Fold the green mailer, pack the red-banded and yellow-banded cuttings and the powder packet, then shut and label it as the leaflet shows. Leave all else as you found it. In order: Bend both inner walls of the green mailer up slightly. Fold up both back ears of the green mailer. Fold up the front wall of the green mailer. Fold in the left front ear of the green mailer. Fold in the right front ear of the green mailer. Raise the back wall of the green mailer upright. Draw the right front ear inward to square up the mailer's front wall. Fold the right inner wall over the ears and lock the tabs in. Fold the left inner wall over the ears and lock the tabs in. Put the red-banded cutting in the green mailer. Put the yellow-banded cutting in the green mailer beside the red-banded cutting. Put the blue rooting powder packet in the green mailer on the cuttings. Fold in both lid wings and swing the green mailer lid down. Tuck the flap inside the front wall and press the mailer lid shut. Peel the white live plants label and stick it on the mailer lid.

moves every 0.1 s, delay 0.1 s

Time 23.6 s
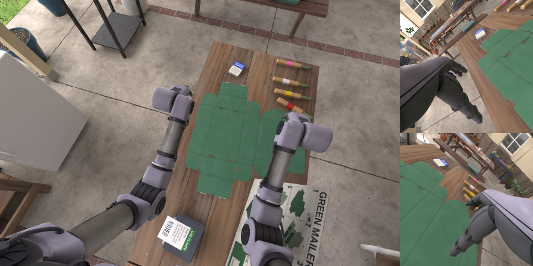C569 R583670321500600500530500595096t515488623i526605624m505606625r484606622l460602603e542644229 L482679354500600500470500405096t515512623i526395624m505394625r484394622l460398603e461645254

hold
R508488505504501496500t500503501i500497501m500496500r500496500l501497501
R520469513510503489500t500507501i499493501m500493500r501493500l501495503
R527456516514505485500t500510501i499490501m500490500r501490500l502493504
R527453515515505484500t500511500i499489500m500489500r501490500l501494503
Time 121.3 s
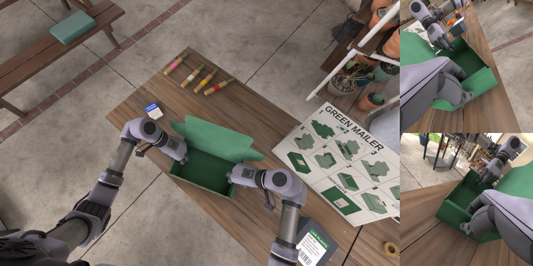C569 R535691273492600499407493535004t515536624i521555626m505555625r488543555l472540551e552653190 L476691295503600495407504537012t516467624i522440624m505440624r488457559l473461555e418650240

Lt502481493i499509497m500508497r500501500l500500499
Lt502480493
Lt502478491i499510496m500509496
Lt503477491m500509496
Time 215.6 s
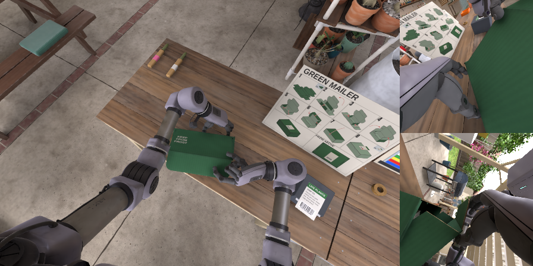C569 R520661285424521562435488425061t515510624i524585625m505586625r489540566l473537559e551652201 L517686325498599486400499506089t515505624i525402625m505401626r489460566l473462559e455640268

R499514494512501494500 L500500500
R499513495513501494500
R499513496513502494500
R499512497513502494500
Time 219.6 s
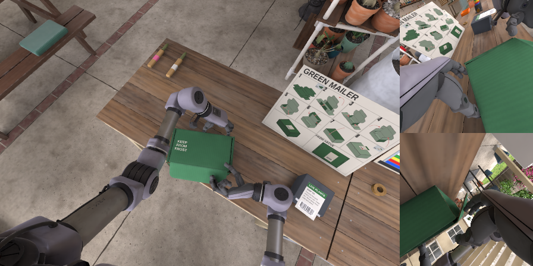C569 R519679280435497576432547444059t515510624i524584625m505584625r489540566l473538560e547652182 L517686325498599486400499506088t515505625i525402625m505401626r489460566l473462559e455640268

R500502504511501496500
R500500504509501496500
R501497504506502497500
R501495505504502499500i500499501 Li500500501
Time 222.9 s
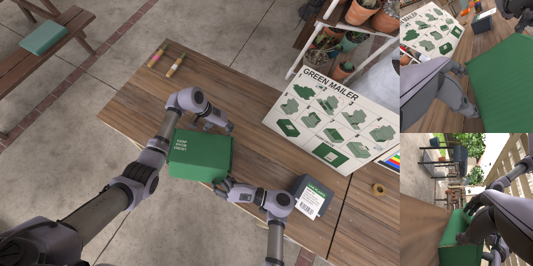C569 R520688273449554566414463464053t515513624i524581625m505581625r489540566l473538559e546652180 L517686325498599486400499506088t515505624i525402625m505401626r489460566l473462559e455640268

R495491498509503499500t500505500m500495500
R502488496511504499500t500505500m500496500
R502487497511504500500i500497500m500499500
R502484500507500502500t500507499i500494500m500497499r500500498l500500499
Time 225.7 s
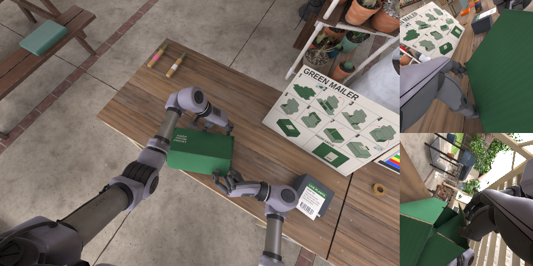C569 R519668280443512581418487444030t517526624i523577625m505565624r488542556l472539551e545652183 L517686325498599487400499506088t514505624i525402625m505401626r489460566l473462559e455640268

R500506505514501497500i499493500
R500505504511501498500t498499500i500496500m500505502r500498510l501498508 Lt503500500
Rt499498500i500495499
Ri500497499m500502501
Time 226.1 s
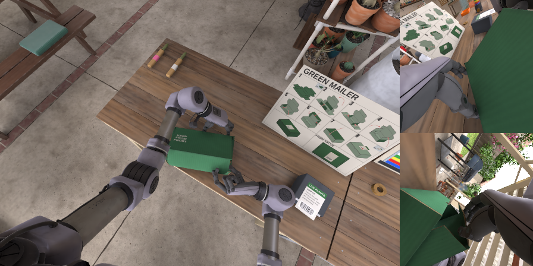C569 R519670282443497582418500443029t516526624i523576626m505565624r488541558l473539552e545653184 L517686325498599487400499506088t514505624i525402625m505401626r489460566l473462559e455640268

R500500501500500499500t499504499i500495499m500497499r500500502
Rt500509498i499493499m500494498r500500497l500501498 Lt503501500
Rt500514497i499490499m500493498l500500497
R500502500500505500500t500511498i499490499m500496499r500500498l500500498 Lt504501500
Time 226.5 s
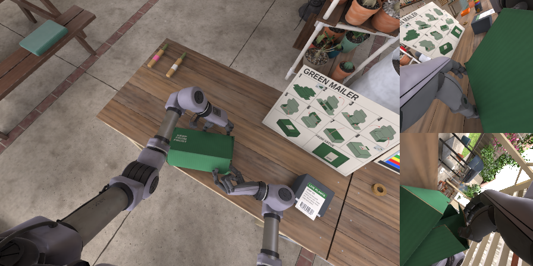C569 R519670282443497582418502443029t516527624i523577625m505566624r489540565l473537559e545653184 L517686325498599487400499506088t514505624i525402625m505401626r489460566l473462559e455640268

R499505500501512501500t499503499i499492499m500502500r500500501l500500501
R499505500501517501500t498492501i500495499m500510501r500500503l500500503
R500503500502519501500t498489502i500496500m500512502 Lt503501500
R503501501504517500500t498491501i500495500m500508502
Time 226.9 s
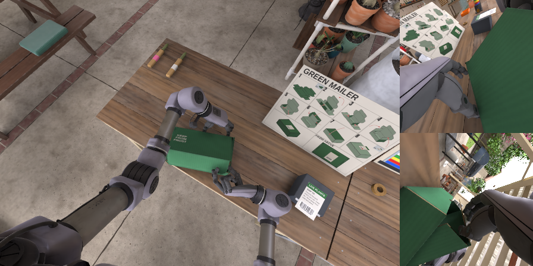C569 R520671282455495589411501455028t517528623i523577626m505565624r489540564l473538558e541652179 L517686325498599486400499506088t515504624i525402625m505401626r489460566l473462559e455640268

R504501503504514499500t499492500i500497500m500506501
R505500505505511498500t499494499
R505500506506508497500t499490500i500500499m500505500
R506499509508505495500t498492500i500497499m500502500
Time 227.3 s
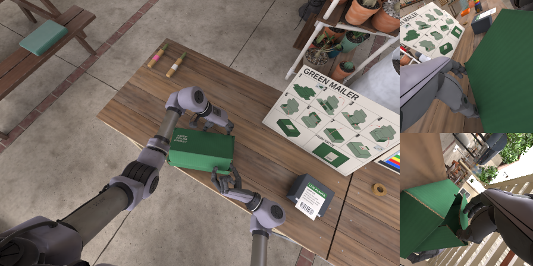C569 R522671283473490596404503473042t516520624i523578626m505575626r489540566l473538559e535650172 L517686325498599487400499506088t515504625i525401625m505401626r489460566l473462559e455640268

R506498511511501492500t496488500i500499500m500504500
R506497512513499491500t495487500 Lt503503500i500502501
R505497511511499491500t492482500i500501501m500506500 Lt503504500i500503501
R504498510509498490500t489479500i500502501
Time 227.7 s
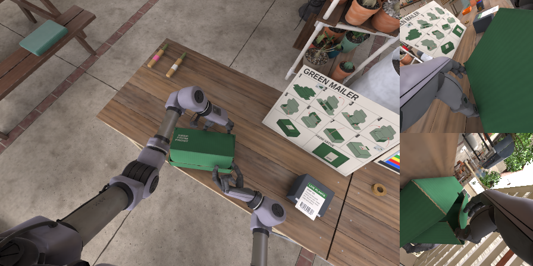C569 R523670284471479593405514474044t522521624i523580625m505579626r489540566l473538559e537651175 L517685326498599488400499504088t515503625i525400625m505401626r489460566l473462559e455639268

R503498510509498489500t488477500i500502501 Lt503504499
R501497508508496489500t495488499i500499500m500500499
R501495507507493487500t502502500i500502500m500503500 Li500502500
R502494506505492487500t504506501i500504500m500504500 Lt500500499
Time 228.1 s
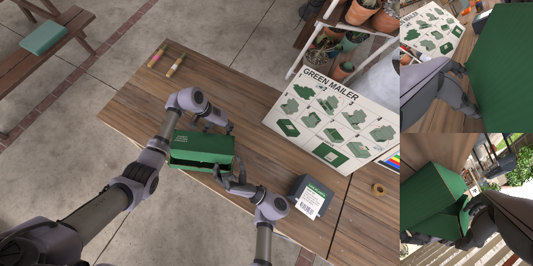C569 R524669287464472589409530472069t510500624i524584626m505583625r489540566l473538559e540652179 L517686325498599487400499505090t517507624i525402626m505401626r489460566l473462559e455640267

R501495505503493489500t505506501i500504499
R499496504501495491500 Lt500499500
R499496504500495491500 Lt499499500
R499497503500494490500t500501500i500497500m500498500 Li500500501
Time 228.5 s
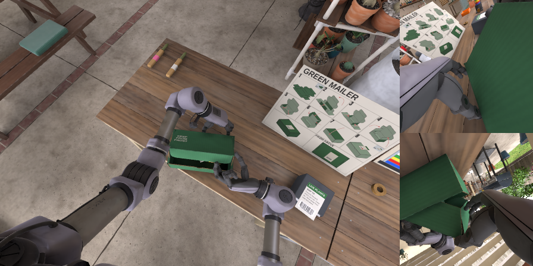C569 R524667289451474583418545465068t515505624i524589625m505587625r489540566l473538559e545652183 L517686325498599486400499506090t517507624i525403625m505401626r489460566l473462559e455640268

R497498503499493490500t500504500 Lt499498501
R496499503499493491500t500510500i499493501m500495500r500501498l500500498
R495500502499493492500t501516500i499491501m500494499r500500497
R496500501499495494500l500500497 Lt500498500i500499499
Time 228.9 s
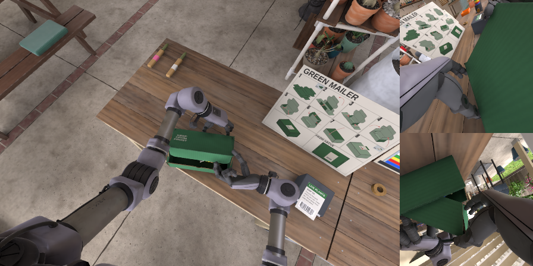C569 R523666290440482578428555458066t515506624i524589625m505585625r489540566l473538559e548653186 L517686325498599486400499506089t515506624i525403626m505401626r489460566l473462559e455640268

Rt501515499i499489500m500494499r500500497
Rt500512498i499489499m500495499r500500497l500500498
Rt500509499l500500498
Rt500505499m500497500r500500497l500500498
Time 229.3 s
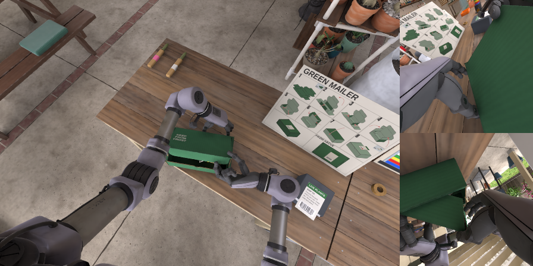C569 R522666290436486576433559454048t516518624i524584626m505578624r489540562l473538556e548653188 L517686325498599486400499506088t514505624i525402625m505401626r489460566l473462559e455640268

Rt500502500m500499501l500500498 Lt502499501
R498505498502503502500t500501500i500497500r500500499l500500499
R493513494504508505500t500501500i500501500m500501500r500500502l500500501 Lt503500501
R491520491505509504500i500501500m500501499r500500502
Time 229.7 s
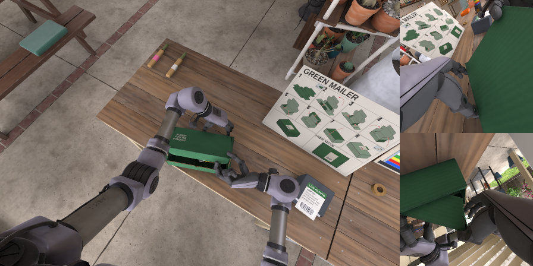C569 R521667290437485576432558456045t515518624i524581625m505575625r489540559l473538554e548653187 L517686325498599486400499506088t513505624i525402625m505401626r489460566l473462559e455640268

R493521490505507499500t501501500i500501500
R497516493501504498500t501502500i500499500 Lt504498500
R498506495494501501500i500499500m500501500
R499500497488499503500t501501500i500501500m500502500 Lt504498500
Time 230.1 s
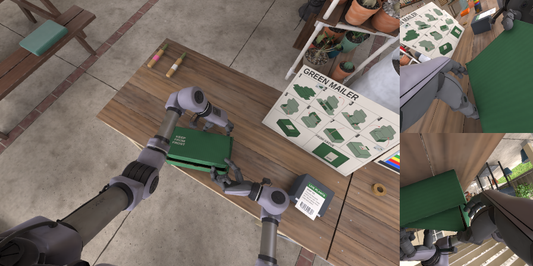C569 R519674286445480581427559465048t515517624i524584625m505576624r489540561l473538555e542652180 L517686325498599486400499506090t514506625i525402625m505401626r489460566l473462559e455640268

R499498497486498503500 Lt504498500
R499498497486497503500
R499498496485497504500
R500498496486498503500i500499500
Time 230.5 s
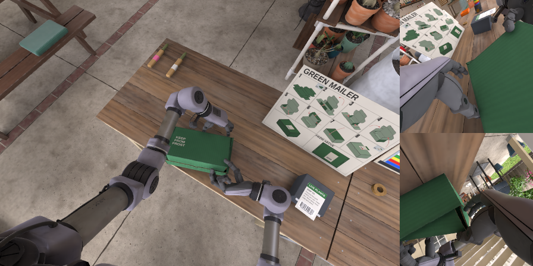C569 R518674284443493582426548453050t515516624i524585625m505578624r489540561l473538555e544652181 L517686325498599486400499506088t516505624i525402625m505401626r489460566l473462559e455640268

R500498497486498503500t502502499i500498500
R499501495485497505500m500501500
R499507493484496507500i500498500
R499512493484496508500 Lt500500501
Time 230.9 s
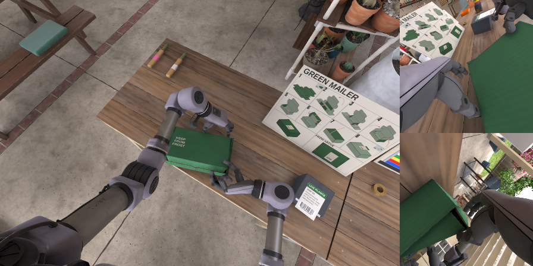C569 R518674283441508580426532442050t515516624i524583625m505578624r489540561l473538555e545653184 L517686325498599486400499506088t517504624i525402625m505401626r489460566l473462559e455640268

R498514494486498507500t502503500
R498515496487500505500t502505500i500498500m500498500 Lt499500500
R498516498486503503500 Lt498500500
R499513500489503502500t502505500 Lt498501499
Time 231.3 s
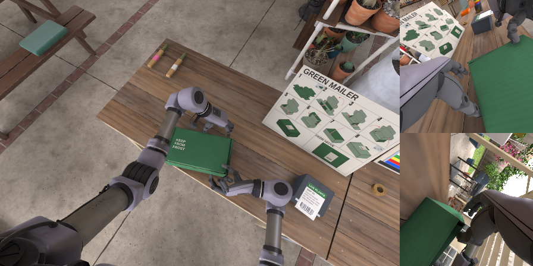C569 R517680280437519575425511434049t515516623i524582625m505579624r489540561l473538555e547653187 L517686325498599486400499506088t517504625i525402625m505401626r489460566l473462559e455640268

R499507499494502501500t502504500
hold
Rt505504500
Rt506504500
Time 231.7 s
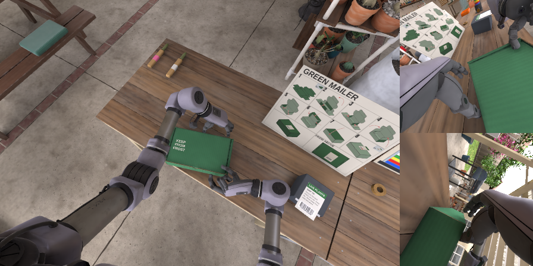C569 R517684280439526575423504436046t512518623i524581625m505577624r489540561l473538555e546653187 L517686325498599486400499506089t515505624i525402625m505401626r489460566l473462559e455640267

R499498496502498499500t506502500i500502500m500502500 L500499501500501500500
R497492490505494496500t507498501i500504500m500505500 L500496504500504500500
R496485489506491495500t506501500i500501500m500502500 L501488505500505500500
R497479494505490496500t501495500i500503500m500505500l500500501 L501477504
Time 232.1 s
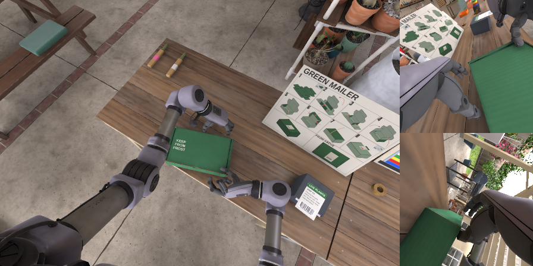C569 R516681277436525573427509432049t518518624i524583625m505580624r489540561l473538555e546653186 L517684326498599486400499510089t515505624i525402625m505401626r489460566l473462559e455639269

R498483498503492497500t497489500i501506500m500507501r500500503l500500502 L501477503500501500500
Rt496486500i501507500m500509501r500500504l500500503 L500488501
R499498499500499500500m500507501r500500504l500500503 L500498499
R500500499t498494500 L500500499
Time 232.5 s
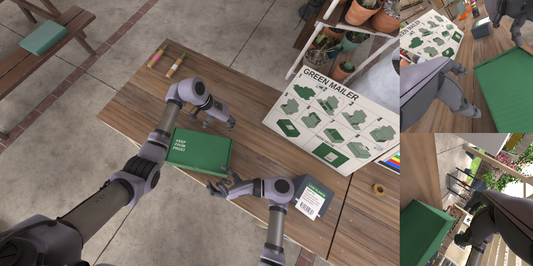C569 R515676276431525568434515427066t516507624i524589625m505588625r489540564l473538558e547653187 L517677327497599487401499511089t515505624i525402625m505401626r489460566l473462559e456637271

hold
Rr500500501
R500492500 L498497490
R500479500 L494491471
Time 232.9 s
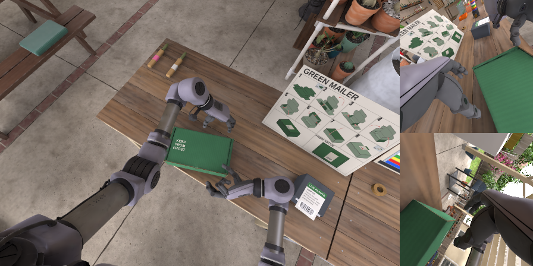C569 R515675276430525567434514426072t515503624i524590625m505590625r489540566l473538559e547653188 L517677326497599486401499511089t515505624i525402625m505401626r489460566l473462559e456637271

R513481496495502499500 L491488456
R535497489487507498500 L490487453
R552507485481512498500 L491486453
R557508484479514498500 L490486453
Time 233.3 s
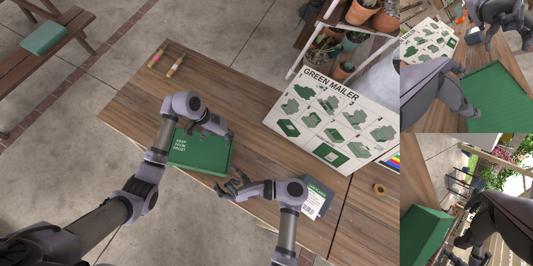C569 R526671273436535568429507430072t515503624i524590625m505590625r489540566l473538559e553652185 L513671308498599487401499511089t515505624i525402625m505401626r489460566l473462559e454645257

R557504484479514498500 L491491457498502495500t500495500i500504500m500503500
R557499485479514498500 L496500465496504486500t500491500i499507500m500506500
R557494485479515498500 L497504471494504479500t500489500i499510500m500510500
R555490486480516498500 L496503475493503477500t500489500i499510500m500511500
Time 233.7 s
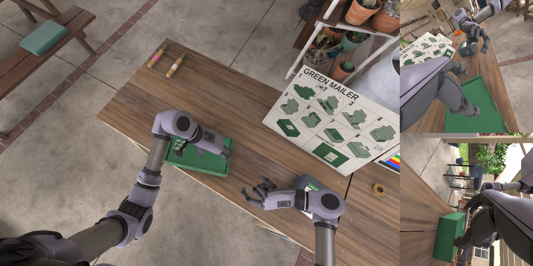C569 R552673266451559565416489447072t515503624i524590625m505590625r489540566l473538559e576645176 L511669291511598484402513514078t515499624i525407625m505405626r489460566l473462559e450650241

R555486488479517498500 L493500477492500476500t500489500i499511500m500511500
R554482489480517499500 L491496479491497476500t500488500i499511500m500511500
R551477491481517499500 L487493484491495477500t500488500i499511500m500511500
R548473493481517500500 L483492487491493478500t500501500i500501500m500501500
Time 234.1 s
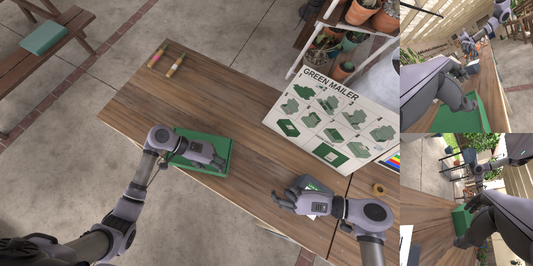C569 R576667261468578553406478475072t515503624i524590625m505590625r489540566l473538559e597631169 L509667281544586474413548510051t515486624i523420625m505419626r489460566l473462559e438653230

R545469496481518500500 L480491491491491478500t500496500i500502500m500503499r500500499
R541467498481519500500 L477491495490489480500t500501500i500502500m500502500r500499500
R538464501482520500500 L474492499489487482500t500496500i500505500m500505500
R535461504483520501500 L471493502488486483500t500497500i500504500m500505500r500500501
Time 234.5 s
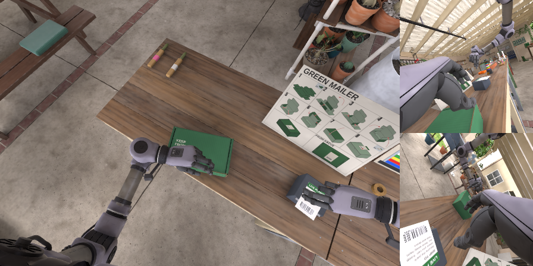C569 R596653259480591535403476509072t515503624i524590625m505590625r489540566l473538559e614610167 L501662278572564472432572490044t515482624i523424625m505423625r489460566l473462559e426652220

R531458507483520501500 L476496503491488487500t500495500m500502500r500501500
R526457511484520501500 L488499503496494494500t499500500m500501500
R522455515485521501500e511466509 Lt500499500i500501500m500501500
R518453517486522502500
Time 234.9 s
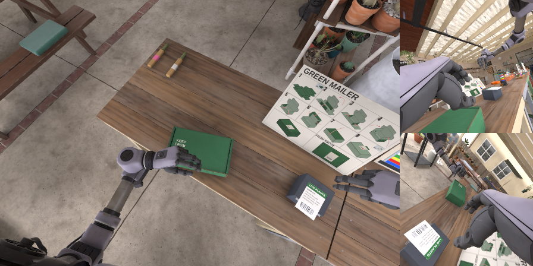C569 R609634262487598516412481544072t515503624i524590625m505590625r489540566l473538559e625587169 L494660279584549477446580474038t515479624i523427625m505427625r489460566l473462559e418650212

R511465514489517502500
R504484507
R500497503498502500500
hold
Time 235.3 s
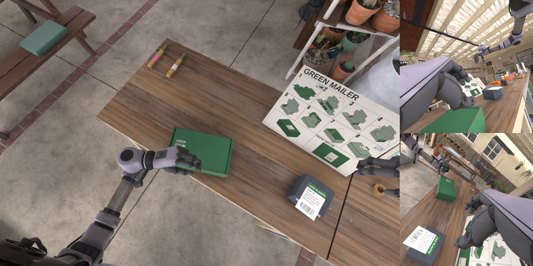C569 R613622266487599506423486562072t515503624i524590625m505590625r489540566l473538559e625589175 L494660279584549477446580474036t515479624i523428625m505428625r489460566l473462559e418650212

hold
L500500500
B500498501
B499493503
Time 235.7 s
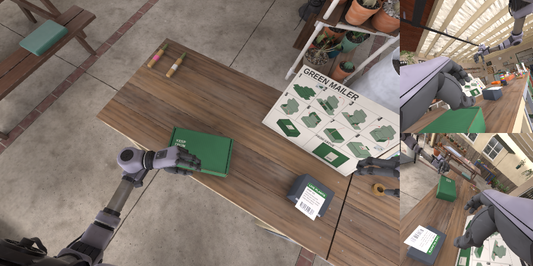C569 R613622266488599505423487562072t515503624i524590625m505590625r489540566l473538559e625590175 L494660279584549477446580474036t515479624i523428625m505428625r489460566l473462559e418650212

B497485507
B496477511
B495470514
B493463517
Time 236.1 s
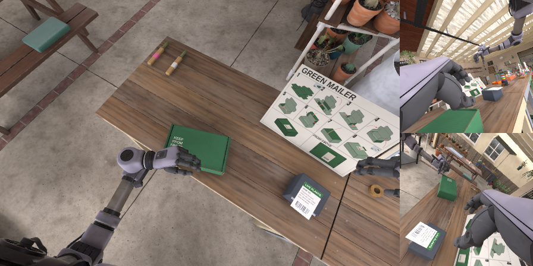C569 R613622266488599505423487562072t515503624i524590625m505590625r489540566l473538559e624590175 L494660279584549477446580474036t515479624i523428625m505428625r489460566l473462559e417650214

B492456520
B492451522
B491446525
B490441528
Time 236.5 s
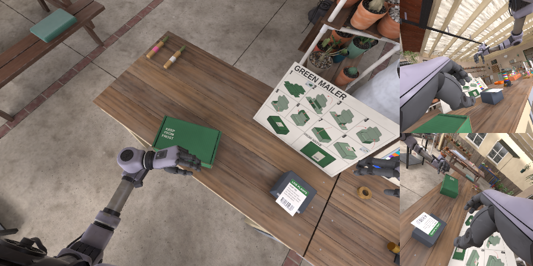C569 R613623266488599505423487562072t515503624i524590625m505590625r489540566l473538559e622590175 L494660279584549477446580474036t515479624i523428625m505428625r489460566l473462559e415650214

B489437529
B489433531
B489432531
B489431532
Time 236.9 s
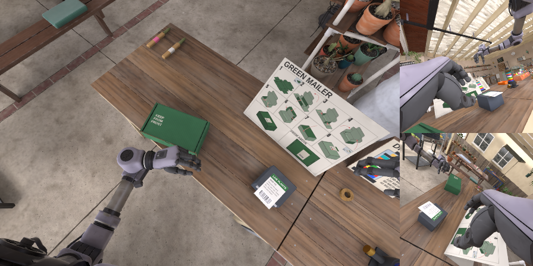C569 R613622266488599505422487562072t515503624i524590625m505590625r489540566l473538559e622590175 L494660279584549477446580474036t515479624i523428625m505428625r489460566l473462559e415650215

B489430533
B489430533
B489433531
B489434531
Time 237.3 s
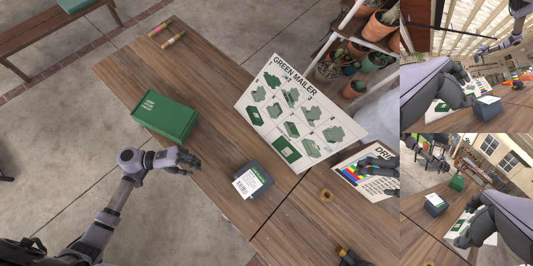C569 R613622266488599505423487562072t515503624i524590625m505590625r489540566l473538559e621590175 L494660279584549477446580474036t515479624i523428625m505428625r489460566l473462559e415650215

B490438529
B491442527
B491447525
B492453522
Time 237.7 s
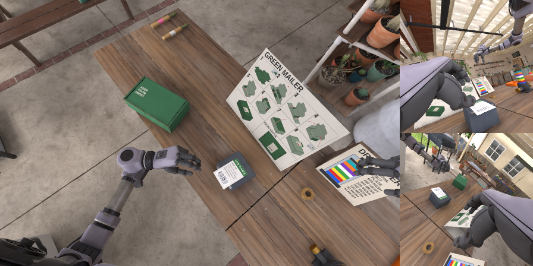C569 R613622266488599505422487562072t515503624i524590625m505590625r489540566l473538559e622590175 L494660279584549477446580474036t515479624i523428625m505428625r489460566l473462559e415650214

B493458519
B494463517
B495471513
B496478510
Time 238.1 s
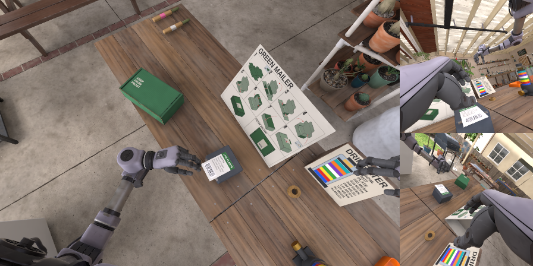C569 R613622266488599505422487562072t515503624i524590625m505590625r489540566l473538559e623590175 L494660279584549477446580474036t515479624i523428625m505428625r489460566l473462559e417650214

B497486507
hold
hold
hold
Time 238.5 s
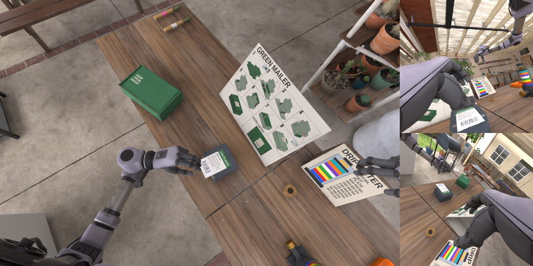C569 R613622266488599505423487562072t515503624i524590625m505590625r489540566l473538559e625590175 L494660279584549477446580474036t515479624i523428625m505428625r489460566l473462559e418650212

hold
hold
L498525502500499500500
L497549503
